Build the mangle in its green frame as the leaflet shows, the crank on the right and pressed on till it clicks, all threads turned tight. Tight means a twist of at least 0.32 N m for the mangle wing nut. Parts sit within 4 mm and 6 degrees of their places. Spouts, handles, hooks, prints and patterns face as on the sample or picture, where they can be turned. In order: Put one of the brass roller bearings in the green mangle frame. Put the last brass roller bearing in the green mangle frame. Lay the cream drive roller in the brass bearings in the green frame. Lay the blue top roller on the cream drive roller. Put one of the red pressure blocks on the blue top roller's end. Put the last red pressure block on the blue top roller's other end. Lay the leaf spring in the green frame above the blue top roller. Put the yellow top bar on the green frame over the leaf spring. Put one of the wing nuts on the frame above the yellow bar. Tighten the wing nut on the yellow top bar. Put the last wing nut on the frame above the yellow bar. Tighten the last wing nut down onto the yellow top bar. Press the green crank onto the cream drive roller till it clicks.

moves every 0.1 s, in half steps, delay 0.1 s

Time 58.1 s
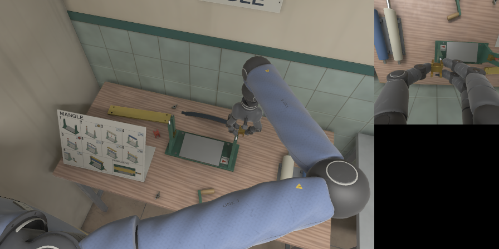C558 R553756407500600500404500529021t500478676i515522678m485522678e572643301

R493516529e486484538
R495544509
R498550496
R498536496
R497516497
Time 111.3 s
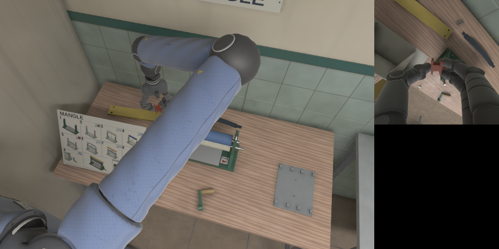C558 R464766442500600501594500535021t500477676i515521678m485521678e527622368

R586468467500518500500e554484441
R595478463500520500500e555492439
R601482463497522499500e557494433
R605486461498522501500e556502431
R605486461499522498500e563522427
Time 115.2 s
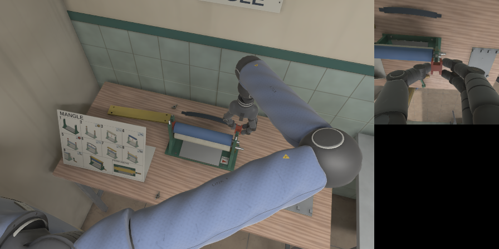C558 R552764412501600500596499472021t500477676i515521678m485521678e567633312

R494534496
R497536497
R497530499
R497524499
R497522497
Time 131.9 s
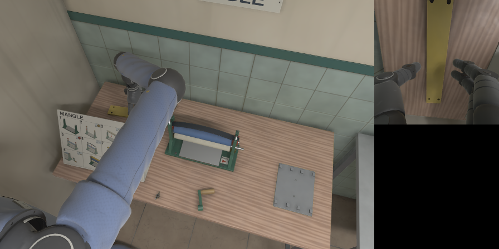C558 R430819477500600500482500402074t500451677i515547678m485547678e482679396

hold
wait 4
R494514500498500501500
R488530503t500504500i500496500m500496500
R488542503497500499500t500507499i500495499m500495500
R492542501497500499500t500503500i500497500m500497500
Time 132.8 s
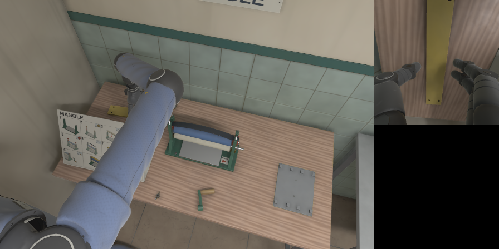C558 R430821478499600499482499402073t500451677i515547678m485547678e480681396

R496536500t500508499i500493499m500493500
R497526497t500499500i500500501m500500501
R498512496i500501500m500501500
Rt500496501
R499506498t500496501
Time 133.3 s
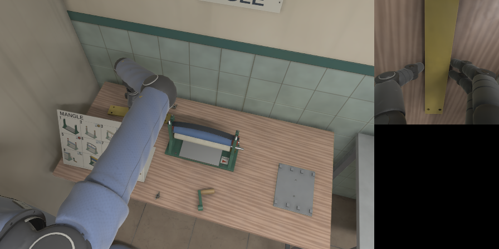C558 R429830478500600498482498402061t500458676i515541678m485541678e475687397

hold
Rt500502501i500497500m500496500
R499504498t500503501i500496500
R499502498t500504501
Ri500495500m500495500
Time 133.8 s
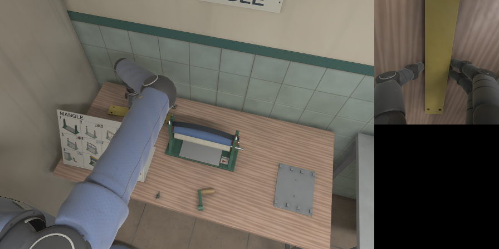C558 R429830478500600499482499402060t500459676i515541678m485541678e475687397

Rt500504500i500501500m500495500
Rt500500501m500500501
Rt500512498i500492499m500493499
Rt500524493i500482496m500483496
R498504494t500534489i500474494m500475493
Rt500532489i500476494
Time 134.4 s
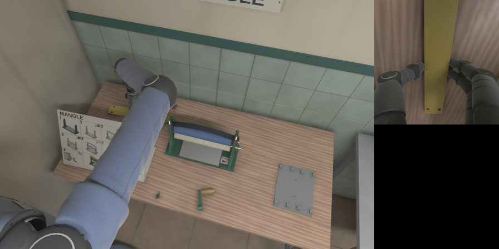C558 R429830479500600499482499402053t500462676i515537677m485537678e475687397

R498500494t500532489i500475493m500475493
R498496494
R498492496
R497486497
R497468499500500500500
R496448500
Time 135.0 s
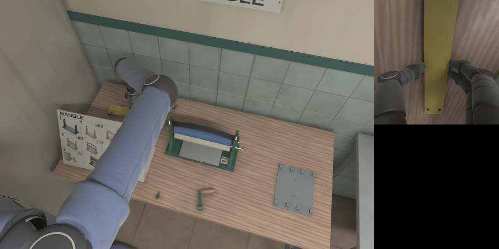C558 R429829478500600498482498402052t500462676i515537677m485537678e475686397

R497426499e513452505
R497406497
R500386500
R497378499
R497374499
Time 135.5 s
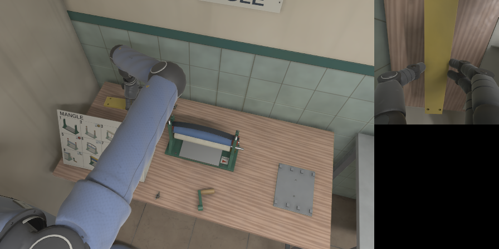C558 R429807478500600499482499402052t500462676i515537677m485537678e482672397

R497376499
R501382497
R510390492e521434493
R521402483
R529414477
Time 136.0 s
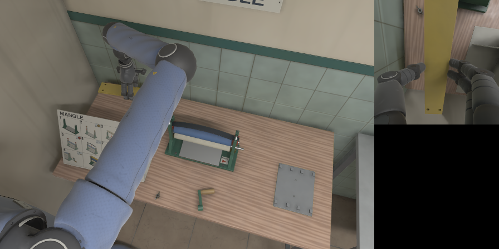C558 R431778477500600499482499402052t500462676i515537677m485537678e490653395

R541426472500502500500
R549438467
R560452458498502501500e558472467
R571464451498504501500e568476459
R581474445e575482452
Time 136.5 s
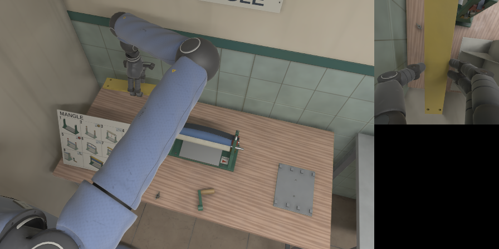C558 R442764470500600499481499402052t500462676i515537677m485537678e505641387

R589486437e579492446
R593492436498502501500e580496441
R594494435498504501500e578498438
R596494434500504500500e580498430
R596494433500504500500e576496428
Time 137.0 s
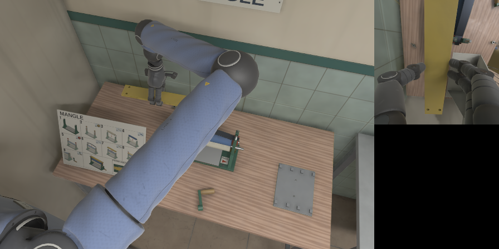C558 R469761453499600499477499403052t500462676i515537677m485537678e527637371

R594496433
R594494435499504498500
R596496434
R595494437498504501500e560502421
R591494439e556500421
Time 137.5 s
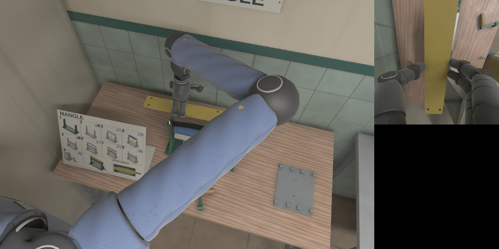C558 R492761437500600499475499403052t500462676i515537677m485537678e547637350

R586494441500502500500e548500426
R570500450499502498500e538502439
R550504464e524506460
R527510480499502498500e512514482
R510514492e506512493
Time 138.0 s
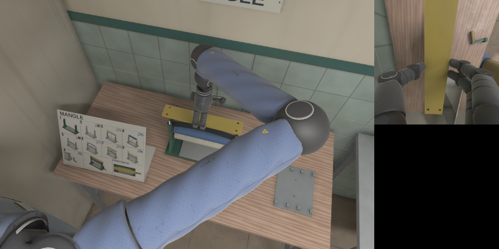C558 R514762423499600499473499404052t500462676i515537677m485537678e559636332

R500510496
hold
hold
hold
hold
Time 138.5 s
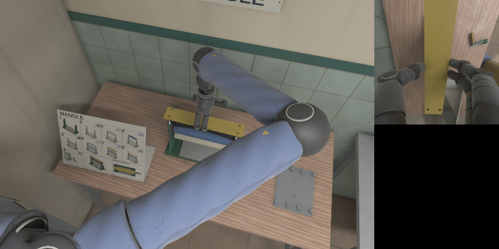C558 R515765423500600499472499404052t500462676i515537677m485537678e559638331

hold
hold
R494504500
R492514501497500499500
R494516500
R496512500
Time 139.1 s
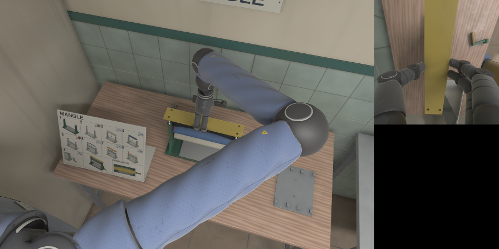C558 R515767423500600498472498404052t500462676i515537677m485537678e559639333

R497508497
R497508497
R497514499
R497518499
R496520500
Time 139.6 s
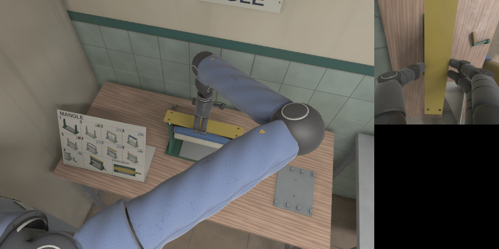C558 R515771423500600498472498404052t500462676i515537677m485537678e558641334

R496518500
R496508500
hold
hold
R497498497t500524493i500481495m500481495
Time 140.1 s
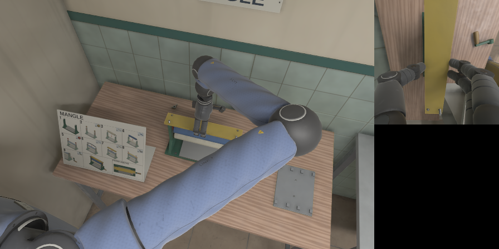C558 R515776423500600498472498404052t500463676i515537677m485537678e558644335

Rt500508498i500493499m500493499
Rt500499500i500501500m500501500
Rt500498500i500502500m500502500
Rt500497500i500503500m500503500
Rt500497500i500504500m500504500
Rt500494500i500506500m500505500
Ri500504500
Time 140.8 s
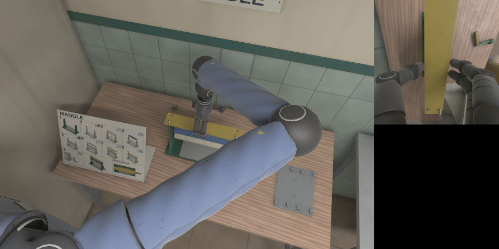C558 R514776423500600498472498404059t500459676i515541678m485541678e558644335

R497496499m500503500
hold
Rt500499500
Rt500500501
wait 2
R497476499
R494456502t500504500i500496500m500496500e496474502
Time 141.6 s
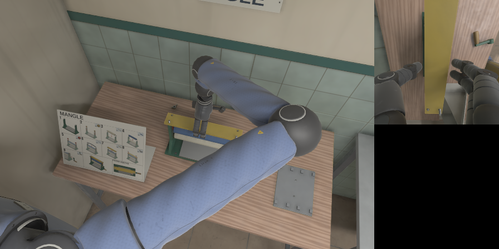C558 R515776423500600498472498404068t500454677i515544678m485545678e558644335

R484448519500504500500t500505500i500495500m500495500e486474519
R470458543500508500500t500505500
R455476570500512500500t500505500i500496500m500495500
R447496587499516498500t500503499i500499500m500498500
R442504595499518498500t500512498i500491499m500491499
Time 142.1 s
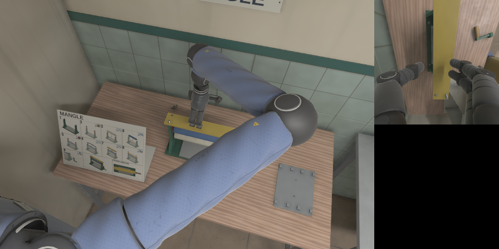C558 R509767431499600498467498406058t500459677i515540678m485540678e554639341

R442506595502520499500t500503499i500498500m500498500
R443504593504518500500t500512498i500490499m500490499e433516579
R443504588504518498500t500496501i500502501m500502501e432516576
R444508586502518499500
R447516582502516499500
